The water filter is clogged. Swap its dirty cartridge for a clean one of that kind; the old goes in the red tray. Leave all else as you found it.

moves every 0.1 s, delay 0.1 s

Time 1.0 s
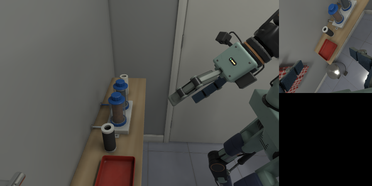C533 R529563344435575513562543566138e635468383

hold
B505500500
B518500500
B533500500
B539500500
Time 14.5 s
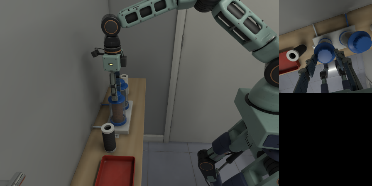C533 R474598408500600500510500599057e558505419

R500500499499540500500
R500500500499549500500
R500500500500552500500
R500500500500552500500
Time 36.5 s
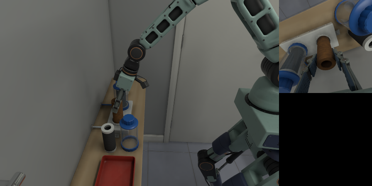C533 R474615408467594505484500401049e563491396

R500500500500500500490
hold
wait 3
R500487500
R500473499
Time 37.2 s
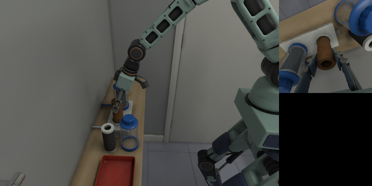C533 R474615408467594505484500401048e563491396

R499459493500498500500
R496454485500497499500
R492455475500495499500
R489460465500493500500
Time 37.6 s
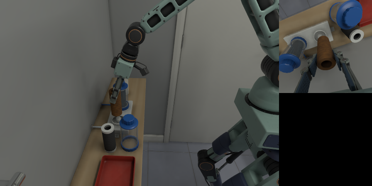C533 R473600404467594504487500401048e570486394

R489465458500492500500
R491470454500491500500
R494478450500491501500
R497486447500491501500
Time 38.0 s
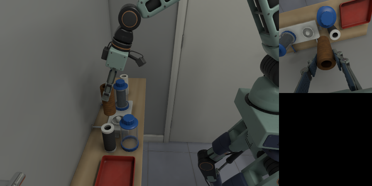C533 R469583385467594500500500400048e573483389

R501496445500492500500
R503505446500492500500
R507517449499491500500
R510526453499491500500
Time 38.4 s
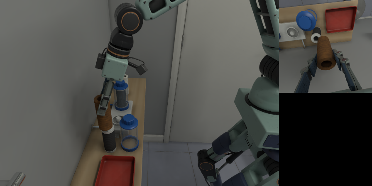C533 R469582364467594497511501401048e572483382

R512533459500491500500
R513539463500491500500
R513541468499492500500
R511539473499494500500
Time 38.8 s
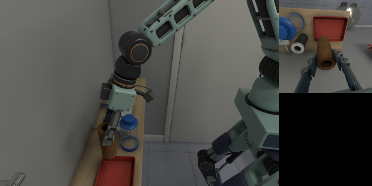C533 R475598344468594492525500403048e569486376

R507532483500496500500
R504524492
R501513498
hold
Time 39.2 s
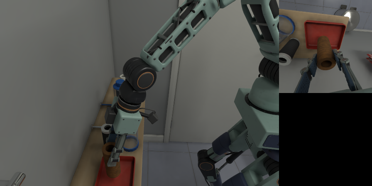C533 R477611338469594490530500405048e564491372

hold
hold
R500508500
R500517500
R500522500
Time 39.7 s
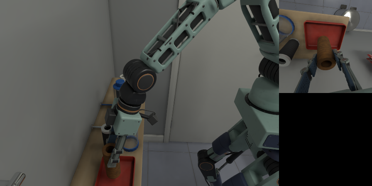C533 R477612338469594490530500405048e563492372

R500521500
R501517501
R500511501
R500506501
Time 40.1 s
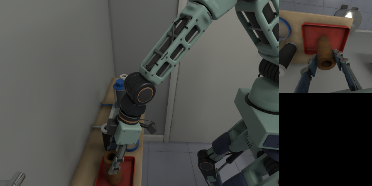C533 R477621338469594490530500405048e559495370

R500502500
hold
hold
R500502500500500500515
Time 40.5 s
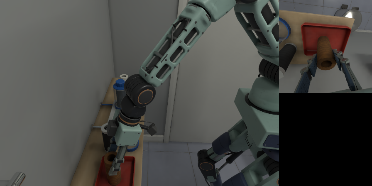C533 R477622338468594490530500405048e559496370

hold
hold
hold
hold
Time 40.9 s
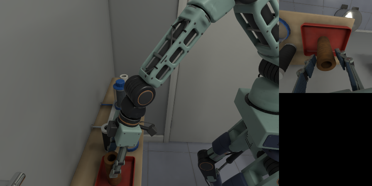C533 R477623338468594490530500405064e559496370

hold
R502493501500500500521
R506481502
R510468504
R513457508
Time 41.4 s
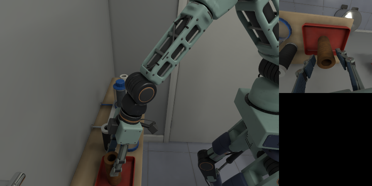C533 R478620338468594490530500405068e561494371

R509454517500503499500
R500458529500506499500
R492465539500508500500
R488472547500509500500
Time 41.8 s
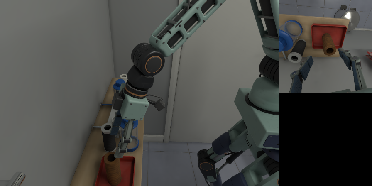C533 R482602344468594491527500404085e572484376

R488480551500510500500
R490486553500510500500
R494491555501510500500
R497496556501510500500
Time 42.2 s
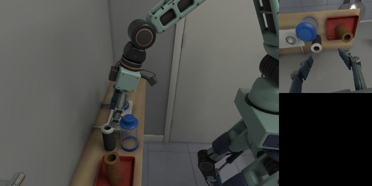C533 R477591367467594495512499401085e576481384

R499500555500510500500
R499501557500510500500
R499500556500510500500
R499500555501510500500
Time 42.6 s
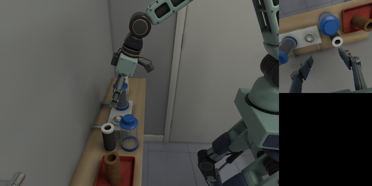C533 R476590388467594500499499400085e576481390

R500500556501510500500
R500500556500510501500
R499500557500510501500
R499500557501510500500
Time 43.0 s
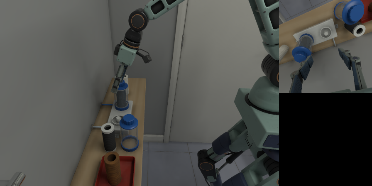C533 R476590412467594505484500401085e575482397

R500500555501510500500
R500500555500510500500
R500501556500510500500
R501503556501510501500
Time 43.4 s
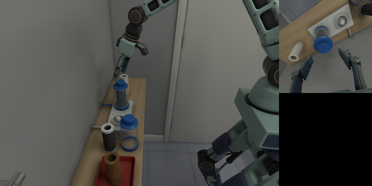C533 R476590440468594510468500405085e573486405

R505508554501510501500e495512522
R509514553501510501500
R512520550500510500500
R513524545500509500500
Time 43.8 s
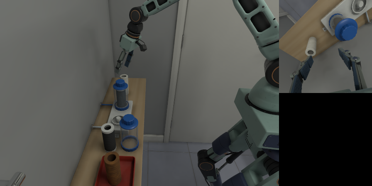C533 R477592460469594515455500410085e570491414

R510525535501507501500
R504522521501504501500
R500515509501502500500
R499507503
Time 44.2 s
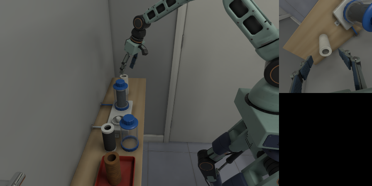C533 R482602478471594518445499416085e567497421

hold
hold
R500500500
R498506501
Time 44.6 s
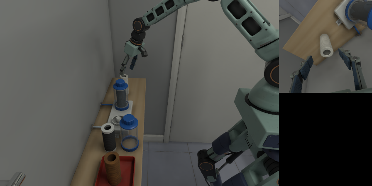C533 R482605479471594519444500417085e566499422

R495516501
R492527502500500500486
R490534504
R490532505500500500480
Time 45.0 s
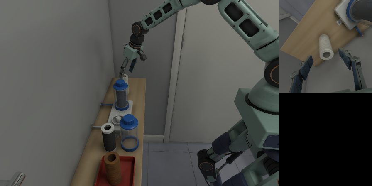C533 R480610479471594519444500417085e563502423

R492525504
R495515503500500501500
hold
hold
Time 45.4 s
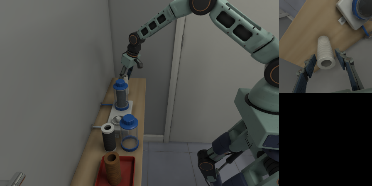C533 R476623481471594519444500417064e558510426

hold
R500500500500500500460
R500500500500500500460
R500500500500500500460
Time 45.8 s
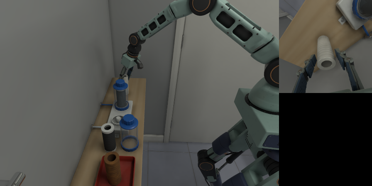C533 R476623481471594519444500417063e558510426

R500500500500500500460
R500500500500500500490
R500500500500500500490
R500500500500500500490
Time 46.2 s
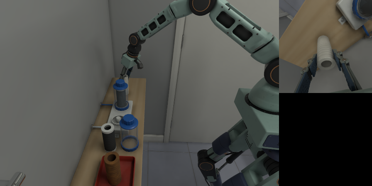C533 R476623481471594519444500417048e558510426

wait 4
R501489499
R505477498
R518473493500498500500
R532478487500496500500
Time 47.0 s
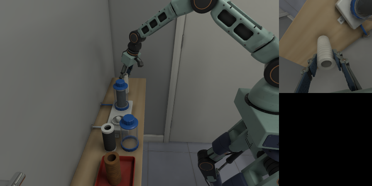C533 R477620481471594519444500417047e560507425

R541487481500494500500
R543495475500493499500
R536498466499493499500
R526496457499493499500
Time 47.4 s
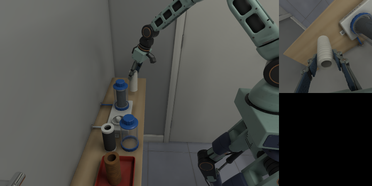C533 R493612473469593517451500413047e573493422

R513493451500493499500
R503493449500494499500
R499493448499494499500
R498492448499493499500
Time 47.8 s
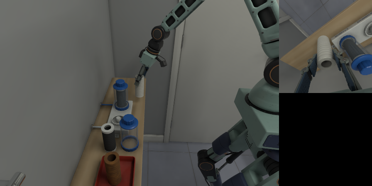C533 R500609453468594514460500408047e580484413

R498491448499493500500
R496492449499494500500
R488492451500494500500
R479492454500493499500
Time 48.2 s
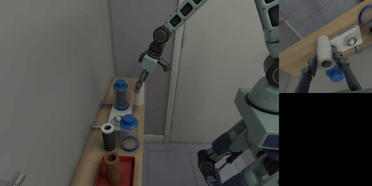C533 R499606431467594511469500405047e582479402

R468492461500493500500
R461493469499493500500
R458495475499494500500
R460498480500495501500
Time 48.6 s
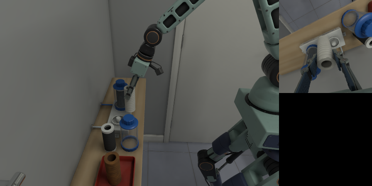C533 R487602414467594507479500402047e577481396

R473506486500496501500
R487513493
R496510499
R500503500
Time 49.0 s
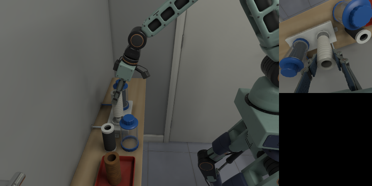C533 R474605407466594505484500401047e568487395

hold
hold
R500508500
R500515500
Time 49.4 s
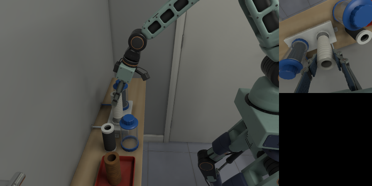C533 R474606407466594505484500401047e568487395

R500519501
R500517501
R501514500
R500511500
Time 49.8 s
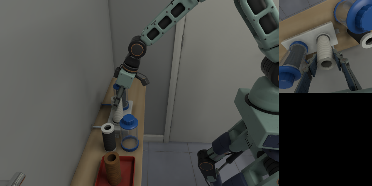C533 R474612408466594505484500401047e565490396

R500506500
hold
hold
R501502500500500500515
hold
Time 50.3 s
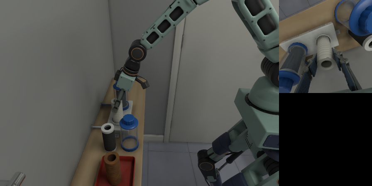C533 R474615408466594505484500401047e563491396

hold
hold
R500500500
hold
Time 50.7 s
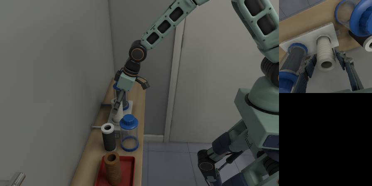C533 R474616408466594505484500401062e563491396

R502494500500500500522
R506483499
R511470497
R515460495500499499500
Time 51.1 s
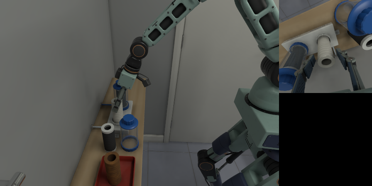C533 R476611407466594505484500401076e566489395

R517458487500497495500
R517464474499495491500
R515473462499492487500
R514482457499490485500
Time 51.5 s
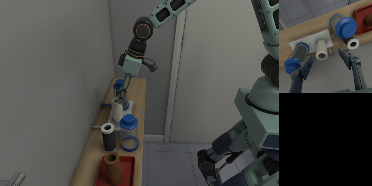C533 R483594400473596503490500401085e576481393

R512487457499490484500
R511490458500490484500
R509497466500492488500
R506508479499495493500
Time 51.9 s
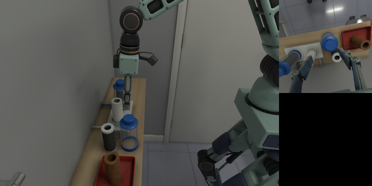C533 R488589382495600501505501400085e573483388

R503511492499498496500
hold
R499501499
hold
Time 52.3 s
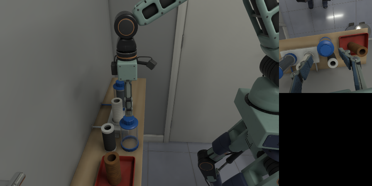C533 R490592378500600500507500400085e569485387

hold
R500510500
R500520500500500500481
R499529500
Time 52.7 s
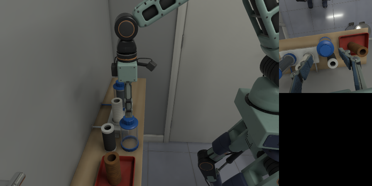C533 R489593378500600500507500400084e569486387

R499530500500500500476
R500526500
R500517500
R501509500
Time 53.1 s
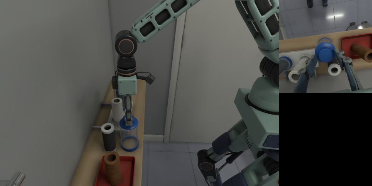C533 R489606378500600500508500400058e564490387

hold
hold
R500499500500500501460
R500500500500500500460
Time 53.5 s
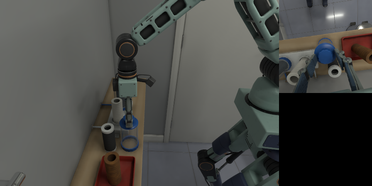C533 R489607378500600500508500400058e563490387

R500500500500500500460
R499500500500500500460
R500500500500500500490
R500500500500500500490
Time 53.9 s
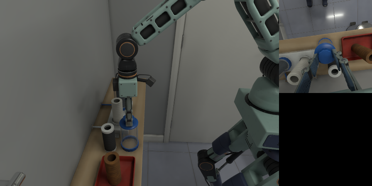C533 R489607378500600500508500400045e563490387

R500500500500500500490
hold
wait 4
R500489500500496500500
R500475501500492500500
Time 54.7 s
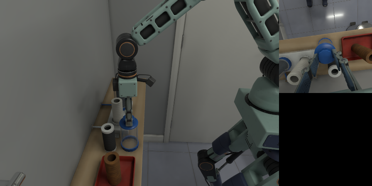C533 R489607378500600500508500400044e563490387

R500461504500488500500
R501453508500484500500
R501450513500483500500
R502450516500483500500
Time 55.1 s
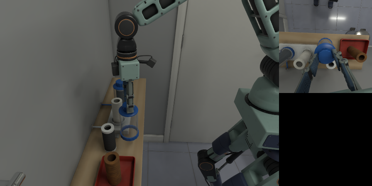C533 R490590380500600500528500404044e569486388

R501451518500482500500
R501452519501482500500
R498456521501483500500
R493461523500482500500
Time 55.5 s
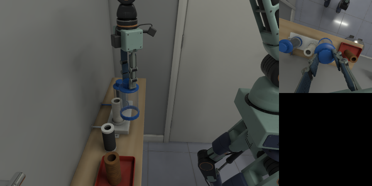C533 R490569388500600500552500415044e576481392

R485475527500482500500
R476488530500482500500
R469499532500483500500
R469507530501485501500
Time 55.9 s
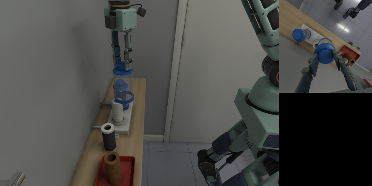C533 R484559399501600499571499430044e571485397

R478513521501490501500
R489515510500495501500
R496510503
hold
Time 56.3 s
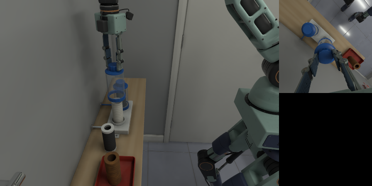C533 R474564408501600499581499442044e562494401

hold
hold
R500509500500497500500
R500520500500493500500
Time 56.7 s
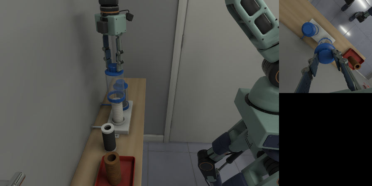C533 R474565408500600499582500442044e562494401

R500528500500487500500
R500531500501483500500
R500533500501481500500
R500533500500481500500
